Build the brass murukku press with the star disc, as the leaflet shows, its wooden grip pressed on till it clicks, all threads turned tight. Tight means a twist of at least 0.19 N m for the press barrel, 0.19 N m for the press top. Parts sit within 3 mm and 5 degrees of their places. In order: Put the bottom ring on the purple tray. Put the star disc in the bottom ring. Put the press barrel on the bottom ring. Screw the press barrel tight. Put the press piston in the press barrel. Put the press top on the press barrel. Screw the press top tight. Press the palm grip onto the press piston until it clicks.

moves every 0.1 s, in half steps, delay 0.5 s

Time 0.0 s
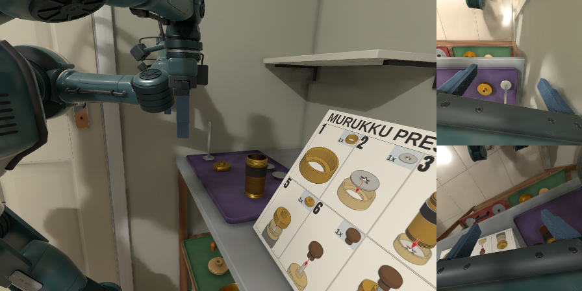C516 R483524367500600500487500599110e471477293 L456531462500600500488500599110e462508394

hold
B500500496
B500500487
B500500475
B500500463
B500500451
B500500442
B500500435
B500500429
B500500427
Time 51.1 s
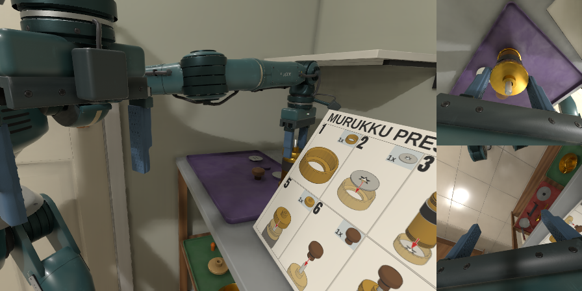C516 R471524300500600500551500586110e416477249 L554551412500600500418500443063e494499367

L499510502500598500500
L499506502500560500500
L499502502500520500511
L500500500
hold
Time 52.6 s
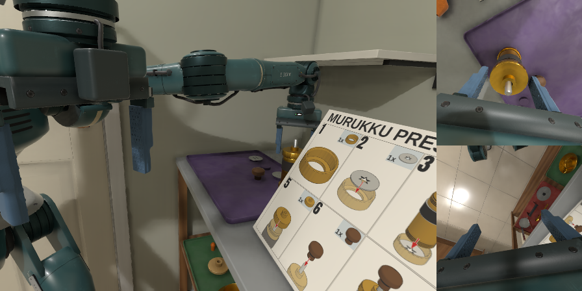C516 R471524300500600500551500586110e416476249 L553551412500600500400500510074e494499367

L500502500498392499500
L500500500500392500500
L500500500500390500500
L500500500500392500500
L500500500500392500500
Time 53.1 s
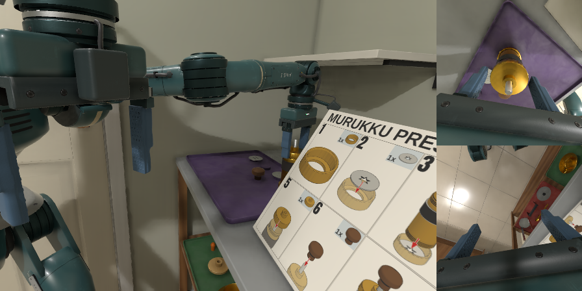C516 R471524300500600500551500586110e416477249 L554551412500600500442500419074e494500367

L500500500500392500500
L500500500500392500500
L500500500500390500500
L500500500500390500500
L500500500500390500500
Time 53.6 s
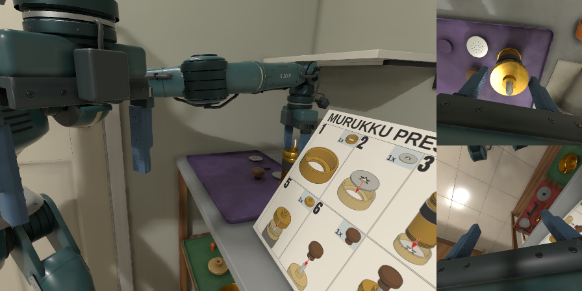C516 R471524300500600500551500586110e416477249 L554551412500600500541500409074e494500367

L500500500500392500500
L500500500500390500500
L500500500498390499500
L500500500498392499500
L499500502500392500500
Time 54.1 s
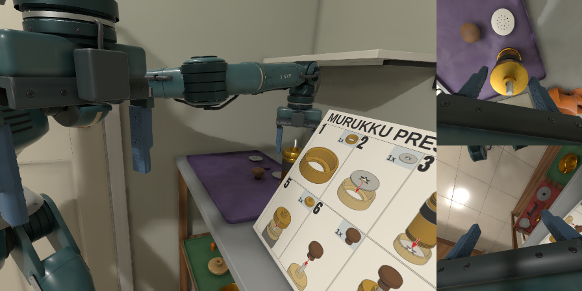C516 R471524300500600500551500586110e416477249 L554551413500600500599500489074e494501367

L499500502500392500500
L500500500500390500500
L501500498499400502500
L500500500500438500500
L499500502500478500500
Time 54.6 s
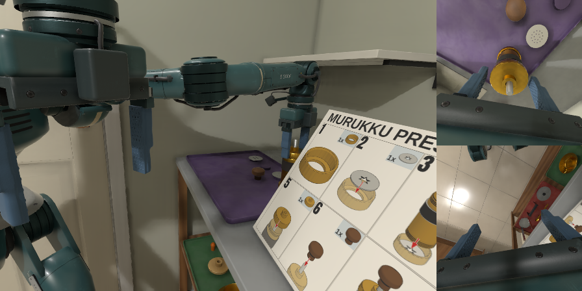C516 R471524300500600500551500586110e416477249 L554551413500600500559500580074e494501367

hold
hold
L500502500500500500476
hold
L500500500
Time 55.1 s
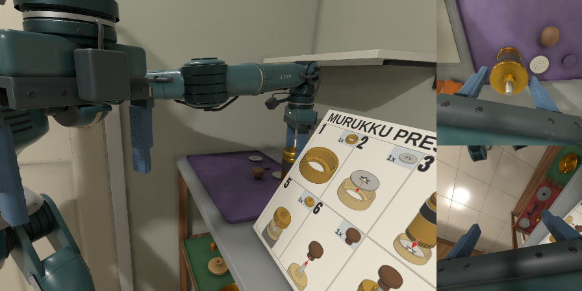C516 R471524300500600500551500586110e416477249 L553551413500600500493500600074e494501367

hold
L500500500
L500506500
L500512500500508500500
L500514500500546500500
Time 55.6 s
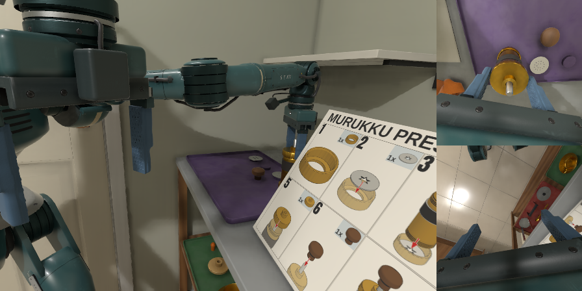C516 R471524300500600500551500586110e416477249 L554551412500600500493500600063e494501367

L500514500500588500500
L500514500500606500500
L500514500499612502500
L500514500499612502500
L500514500500610500500
L500514500502610501500
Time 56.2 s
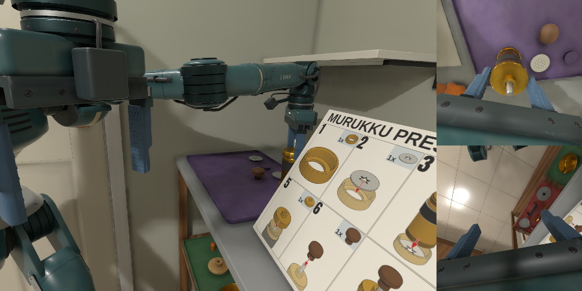C516 R471524300501600500551500586110e416476249 L554551412500600500517500599063e494501367

L500514500502608501500
L500514500500610500500
L500514500500610500500
L500514500500612500500
L500514500500610500500
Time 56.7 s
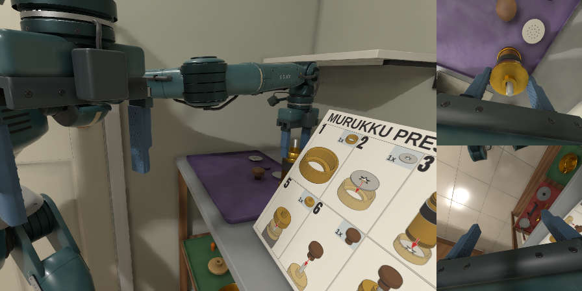C516 R471524300500600500551500586110e416477249 L554551412500600500594500534063e494501367

L500514500500610500500
L500514500502610501500e503512499
L500514500502610501500
L500514500502612501500
L500514500502610501500
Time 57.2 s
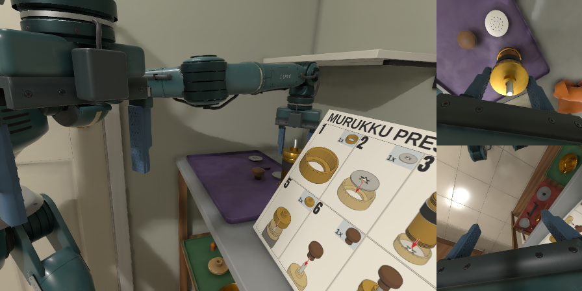C516 R471524300500600500551500586110e416477249 L554551412500600500577500436063e494500367

L499514502502612501500
L499514502502610501500
L499514502502610501500
L500514500502610501500
L500514500502612501500
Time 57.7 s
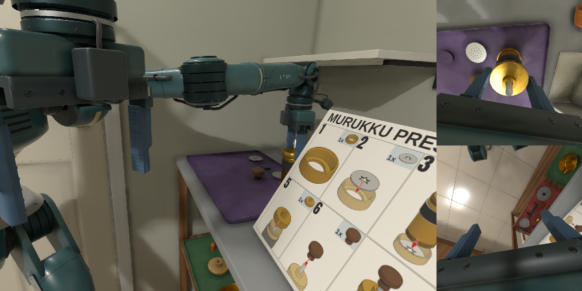C516 R471524300501600500551500586110e416476249 L554551412501600500484500401063e494501367

L499514502503610499500
L499514502501610498500
L500514500500610500500
L502512501500604500500
L500506500500566500500
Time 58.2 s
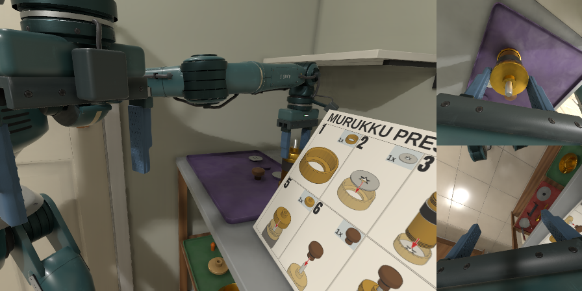C516 R471524300500600500551500586110e416476249 L554552412500600499406500465063e494500368

L500502500500522500512
L500500500
hold
L500498500
L500500500500492500500
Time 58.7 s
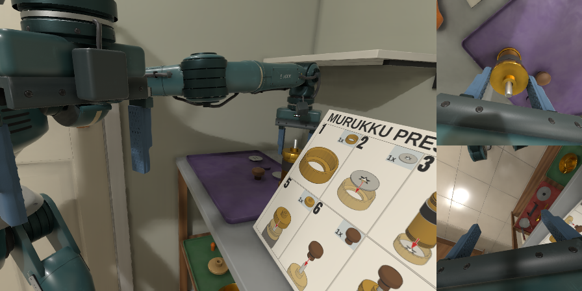C516 R471524300500600500551500586110e416476249 L553552412500600500418500558063e494499367

L500500500500454500500
L500500500500414500500
L500500500500394500500
L500502500500390500500
L500502500500392500500
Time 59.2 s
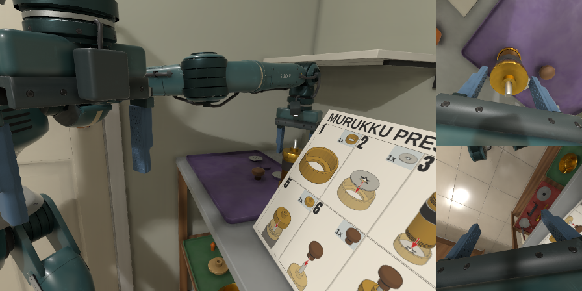C516 R471524300500600500551500586110e416476249 L553552412500600500420500560075e494499367

L502500501500390500500
L502500501500390500500
L500500500501392498500
L500500500501392498500
L500500500500392500500
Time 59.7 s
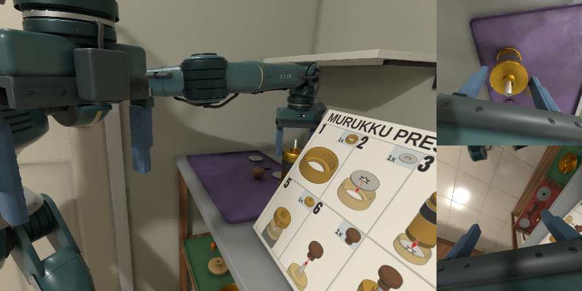C516 R471524300500600500551500586110e416476249 L553552412499600500402499479075e494500367

L500500500500392500500
L500500500500390500500
L500500500498390499500
L500500500498400499500
L500500500500438500500
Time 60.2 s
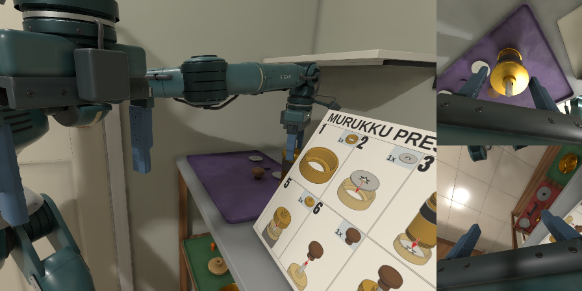C516 R471524300500600500551500586110e416476249 L554552413500600500469500405075e494501367

L500500500502480501500
L500500500500496500500
hold
L500500500500492500500
L500500500500454500500
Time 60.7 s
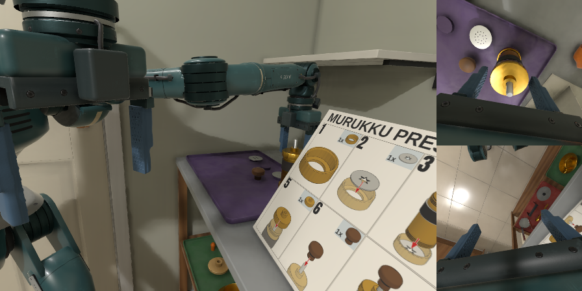C516 R471524300500600500551500586110e416476249 L554552413500600500561500421075e494501367

L500502500500414500500
L500502500500394500500
L500500500500390500500
L498500499500390500500
L498500499500400500500
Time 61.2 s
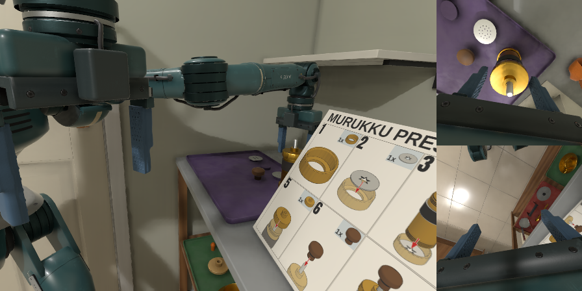C516 R471524300500600500551500586110e416476249 L554552413500600500570500428075e494501367

L500500500500438500500
hold
hold
L500500500500500500475
hold
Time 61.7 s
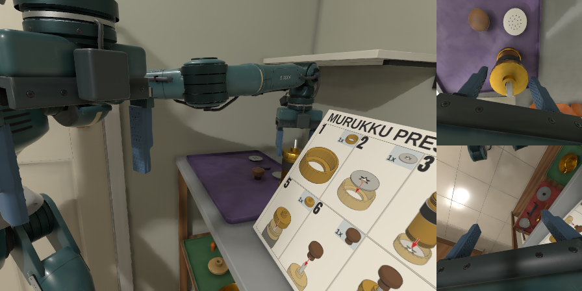C516 R471524300500600500551500586110e416476249 L553552413500600500598500520075e494501367

hold
hold
hold
L500506500
L500512500500508500500
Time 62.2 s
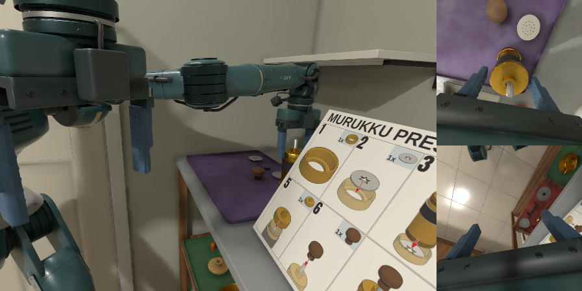C516 R471524300500600500551500586110e416476249 L554552413500600500593500538067e494502367

L500514500500546500500
L500514500499586502500
L500516500499602502500
L500516500500606500500
L500516500500606500500
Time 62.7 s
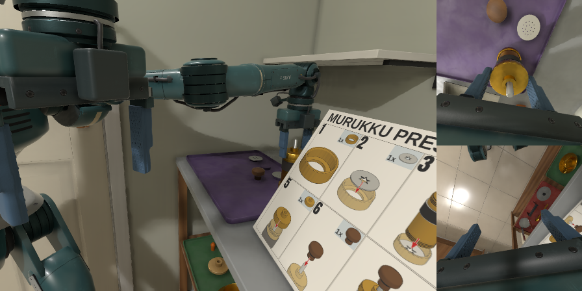C516 R471524300500600500551500586110e416476249 L553552413500600500593500536063e494502367

L500516500500606500500
L500516500500608500500
L500516500501606503500
L500516500501606503500
L500518500500604500500e501512498
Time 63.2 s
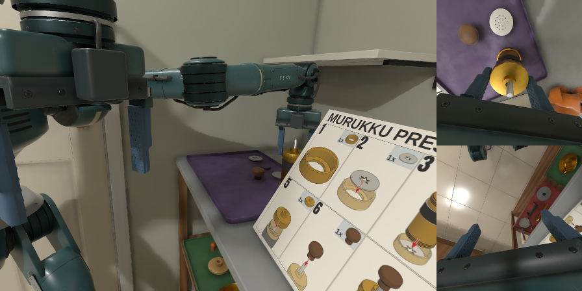C516 R471524300500600500551500586110e416476249 L554552413500600500586500448063e494501367

L500518500500606500500
L500518500501606503500
L499518502501608503500
L499518502502608501500
L499518502502606501500
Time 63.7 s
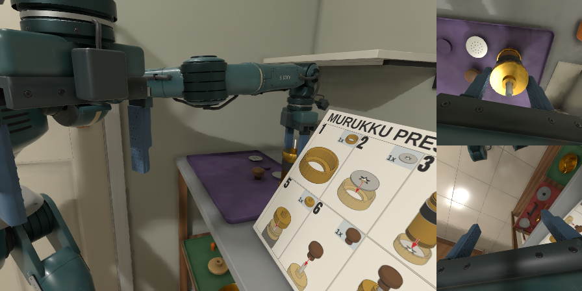C516 R471524300501600500551500586110e416476249 L554552412501600500502500400063e494501367

L499518502502606501500
L499518502502606501500
L500518500502602501500
L500518500502590501500
L501518503502572501500
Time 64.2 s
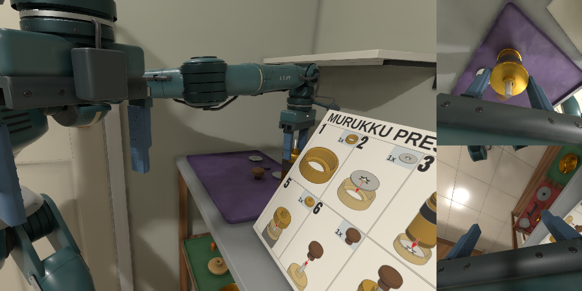C516 R471524300501600500551500586110e416476249 L554552412500600500416500445063e494501367

L501518503500552500500
L501518503500532500500
L501518503500516500500
hold
hold
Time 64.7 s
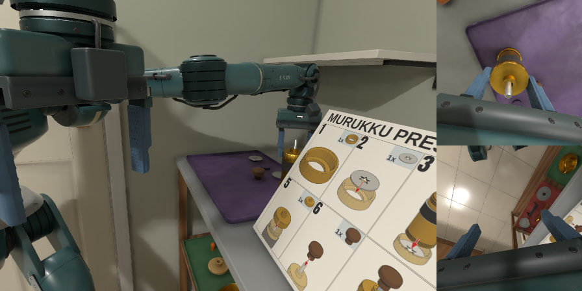C516 R471524300501600500551500586110e416476249 L553552412500600500404500528063e494501367

L502510501
L502504501499502502515
L502502501
L502502501500502500500
hold
hold
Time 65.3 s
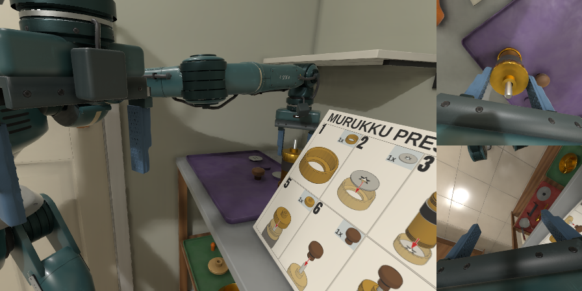C516 R471524300501600500551500586110e416477249 L553552412500600500409500541063e494500367

hold
L499474502500496500500
L496446503500492500500
L488426510500490500500
L479422519500488500484
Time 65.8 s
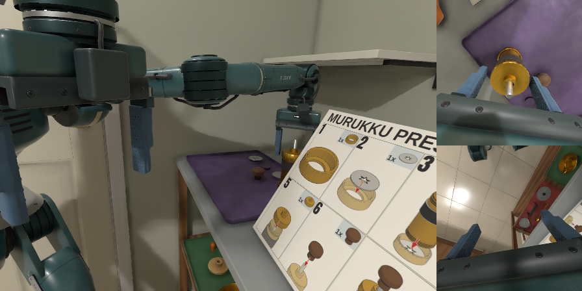C516 R471524300500600500551500586110e416476249 L554552412500600500409500542078e494500367

L460444536500488500500
L442480549500490500500
L440518553500490500500
L445548548500490500500
L454572539501490503500e506542496
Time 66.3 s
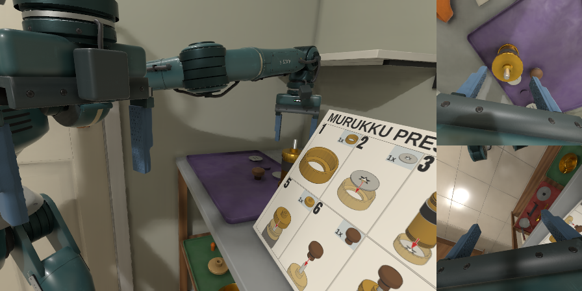C516 R471524300500600500551500586110e416476249 L551538415500600500406500535074e493493368

L467584530501490503500
L479586521500490500500
L485582513500490500500
L493568505500490500500
L497548501500490500500
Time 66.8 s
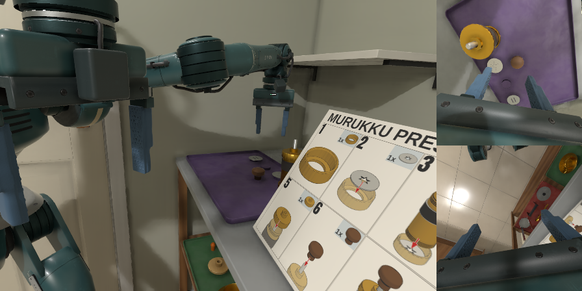C516 R471524300500600500551500586110e416477249 L536544428500600500403500525062e493496367

L500524500
L500506500500498500500
hold
L500500500
hold
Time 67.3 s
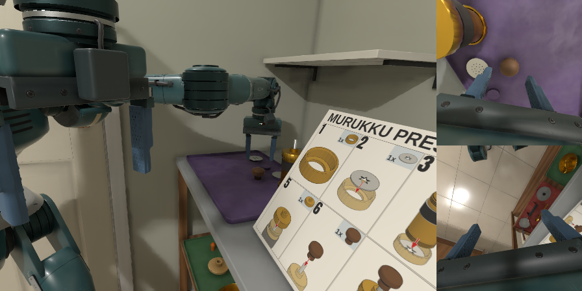C516 R471524300500600500551500586110e416477249 L533564431500600500401500516062e494506367

hold
L500526500500500500497
L500550500
L502550501
L500538500
L500522500
L500508500
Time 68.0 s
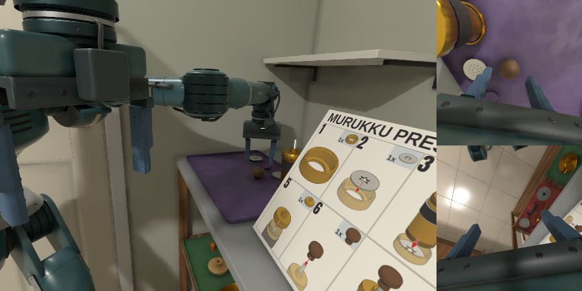C516 R471524300500600500551500586110e416477249 L533569431500600500401500515059e494507367

hold
L500500500500500500467
L500500500
hold
hold
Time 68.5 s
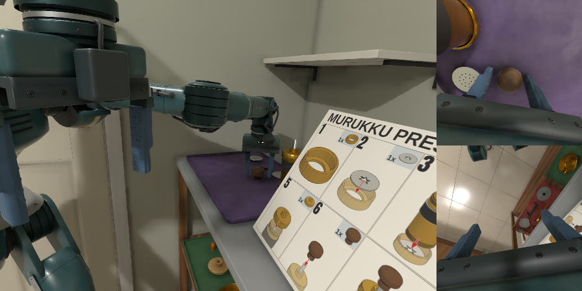C516 R471524300500600500551500586110e416477249 L533576431500600500401500515059e494512367

hold
hold
hold
hold
L500472500
L501440498
